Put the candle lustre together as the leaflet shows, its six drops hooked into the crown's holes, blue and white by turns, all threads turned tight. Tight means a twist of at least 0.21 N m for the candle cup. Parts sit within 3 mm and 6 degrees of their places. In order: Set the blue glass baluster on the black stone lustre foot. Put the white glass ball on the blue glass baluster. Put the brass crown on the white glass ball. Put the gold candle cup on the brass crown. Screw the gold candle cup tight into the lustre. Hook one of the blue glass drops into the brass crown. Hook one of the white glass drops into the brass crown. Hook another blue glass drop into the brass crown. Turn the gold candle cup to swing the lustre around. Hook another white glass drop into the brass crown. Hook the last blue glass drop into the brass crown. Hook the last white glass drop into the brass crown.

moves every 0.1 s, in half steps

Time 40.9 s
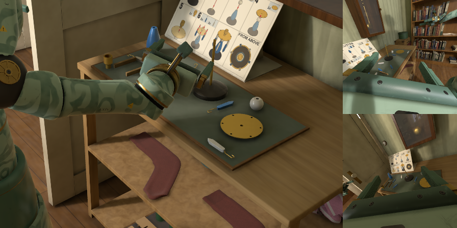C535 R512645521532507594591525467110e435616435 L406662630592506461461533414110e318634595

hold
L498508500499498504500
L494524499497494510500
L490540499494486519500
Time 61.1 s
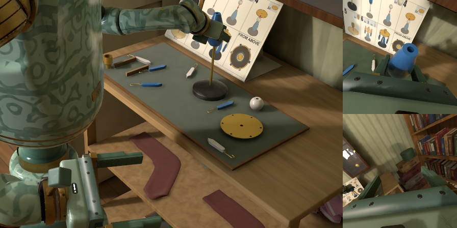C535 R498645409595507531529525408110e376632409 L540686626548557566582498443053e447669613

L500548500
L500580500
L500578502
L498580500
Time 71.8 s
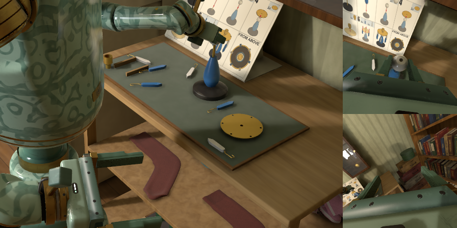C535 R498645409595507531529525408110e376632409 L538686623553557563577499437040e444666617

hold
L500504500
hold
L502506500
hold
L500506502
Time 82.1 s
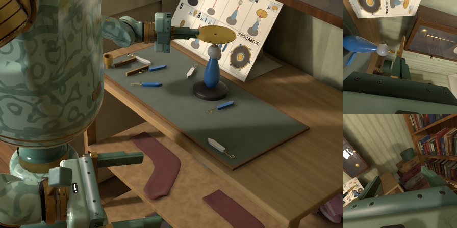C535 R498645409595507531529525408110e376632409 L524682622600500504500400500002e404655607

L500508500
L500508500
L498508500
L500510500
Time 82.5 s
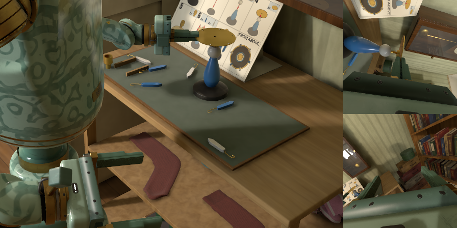C535 R498645409595507531529525408110e376632409 L524684622600500504500400500002e404656606

L500512500
L500512502
L500510500
L500510500
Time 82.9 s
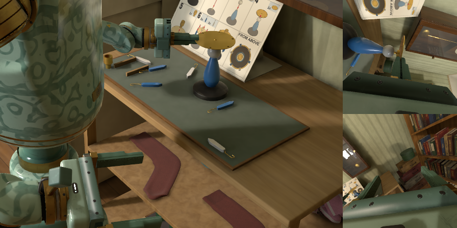C535 R498645409595507531529525408110e376632409 L524687622600500504500400500002e405657606

L500506502
L502504502
L500502502
L496502501
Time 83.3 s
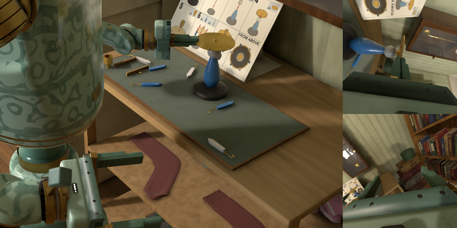C535 R498645409595507531529525408110e376632409 L524688622600500504500400500002e406657606

hold
L498500498
L502500498
L502502498
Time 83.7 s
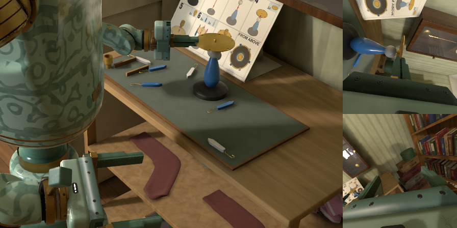C535 R498645409595507531529525408110e376632409 L525689622600500504500400500002e406657606

L500504500
L498508502
hold
L500504500
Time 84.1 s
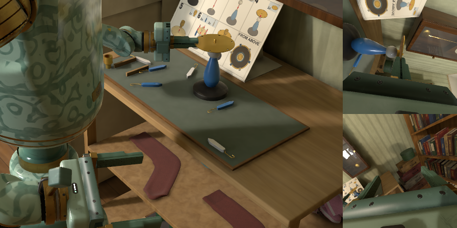C535 R498645409595507531529525408110e376632409 L524690622600499504499400500002e407658605

hold
hold
L500504500498500502516
hold
hold
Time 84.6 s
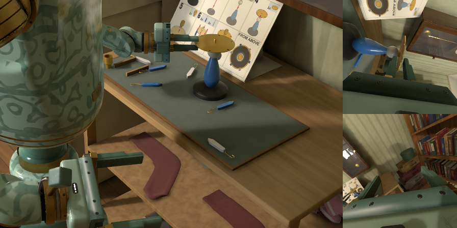C535 R498645409595507531529525408110e376632409 L524690622600499504499400501018e407658605

hold
L488498500
L470498500
L456500500
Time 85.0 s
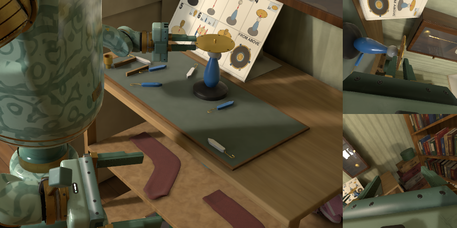C535 R498645409595507531529525408110e376632409 L522690622600500504500400501018e405656605

L451502498498500500500
L460506499488500504500
L476512501475498509500
L489520506460494515500
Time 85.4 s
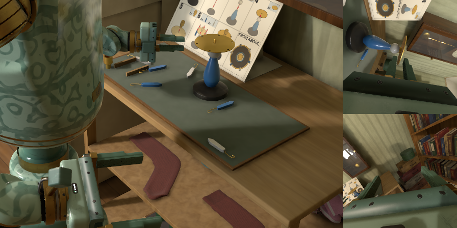C535 R498645409595507531529525408110e376632409 L513692622600503505503401510018e399652604

L493526507446490519500
L495532509436484522500
L499536510430478523500
L499536510428474523500
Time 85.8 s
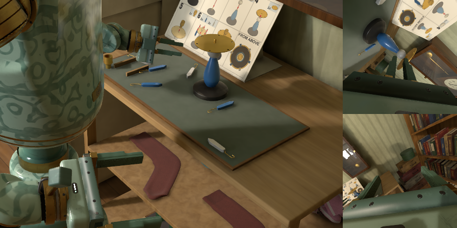C535 R498645409595507531529525408110e376632409 L513698623597521511513416552018e398650606

L498532512428470523500
L490530513430468521500
L484526514430464519500
L476522519432462519537
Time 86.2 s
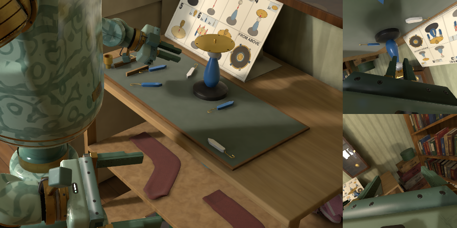C535 R498645409595507531529525408110e376632409 L511705626589542516506455589018e398651603

L472516520434460519500e497520450
L466514521436456518500e501522445
L460512521436454518500e505520449
L457508524438450518500e507516463
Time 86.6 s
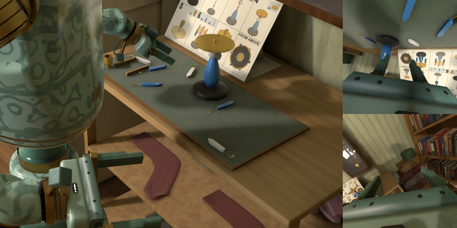C535 R498645409595507531529525408110e376632409 L504708630577561517478500598055e398655593

L453508526440448518500e507514473
L451506527444446517500e506510485
L449504527446444519500
L445502527448440519500
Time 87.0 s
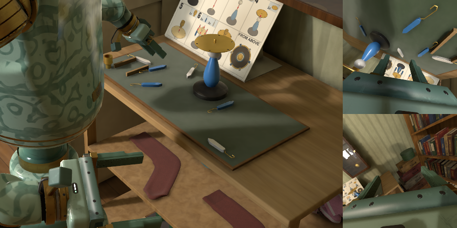C535 R498645409595507531529525408110e376632409 L493709635562577515441533574055e399657589

L443500528452438520500
L439498528454436520500
L439496528456436522500
L437498530460434521500
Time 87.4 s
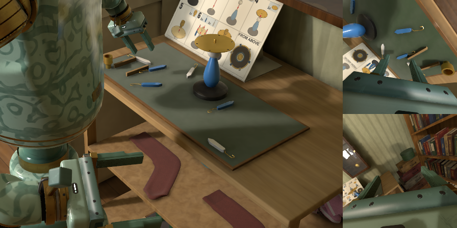C535 R498645409595507531529525408110e376632409 L481708641544589511412540526055e398655593

L437500530463432523500
L437500530467430525500e498486534
L437500528471428526500
L437504528475428527500
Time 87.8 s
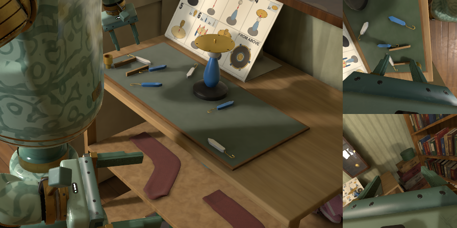C535 R498645409595507531529525408110e376632409 L467708647524597506407525471055e397652600

L437508528479428527500
L445514525485436524500
L454518520490446519500e504496518
L467522512494460515500e509504509
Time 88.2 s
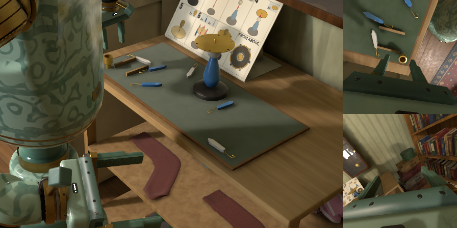C535 R498645409595507531529525408110e376632409 L456711652506600501428504430055e397649606

L481524509497476510500e510510503
L491520505499488506500
L494510503
L498502500
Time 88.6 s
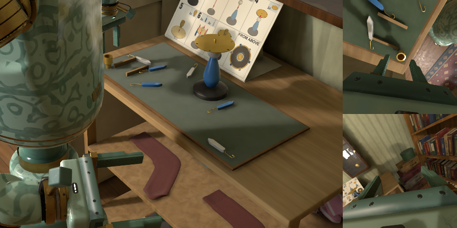C535 R498645409595507531529525408110e376632409 L453715653500600499437500422055e399650607

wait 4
L500500500
hold
hold
L498518498
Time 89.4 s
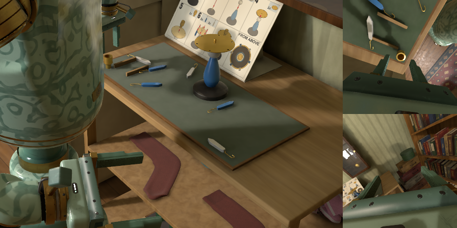C535 R498645409595507531529525408110e376632409 L453715653500600500437500422055e399651606

L498536498
L498546498
L498548498
L498540500
